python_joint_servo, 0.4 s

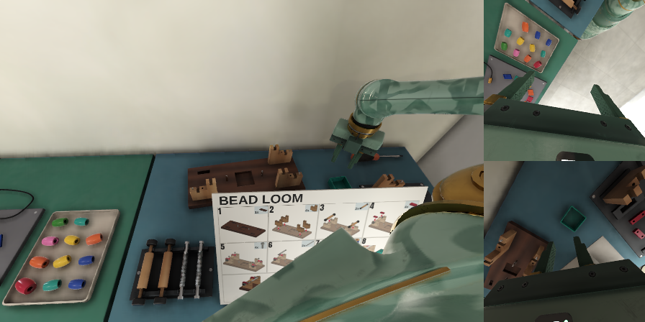R joints 55 96 -77 115 104 -78 105, 293 -491 136, -1 -1 -100, -89 -46 1, 36. L joints 99 71 -84 126 145 -125 1, 342 310 310, -7 0 -100, -99 16 7, 110. Torso joints 424. Base. Head -31 50. Camera 105 -39 611, 55 -32 -77, -51 -86 0
right.servo_j([0.954, 1.682, -1.339, 2.008, 1.819, -1.357, 1.839])
right.gripper.move(0.036)
left.servo_j([1.721, 1.241, -1.459, 2.197, 2.528, -2.181, 0.012])
left.gripper.move(0.110)
torso.move(0.424)
base.move(0.000, 0.000, 0.000)
head.move(-0.535, 0.881)

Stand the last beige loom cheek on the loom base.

right.servo_j([0.957, 1.883, -1.486, 1.882, 1.902, -1.157, 2.233])
left.servo_j([1.721, 1.240, -1.459, 2.196, 2.528, -2.182, 0.013])
head.move(-0.537, 0.879)
